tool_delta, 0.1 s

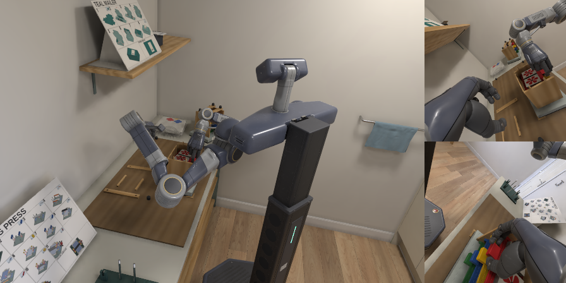R -5 846 1340, -11 99 0, -19 -2 -98, 29, tips 14 26 123, 25 66 124, 6 74 125, -10 42 57, -22 42 51. L -215 669 1169, 3 97 26, -10 26 -96, 38, tips 16 -20 125, 24 -73 125, 6 -73 125, -10 -40 66, -21 -39 59. Base. Camera 1024, 5 48 88, 100 -9 0

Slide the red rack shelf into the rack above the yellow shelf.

R499500500500500500510t500495500i499511501m500499500r500499506l500499504 L500500500500500500501t500500500m500500500r500500500l500500500 B500500500
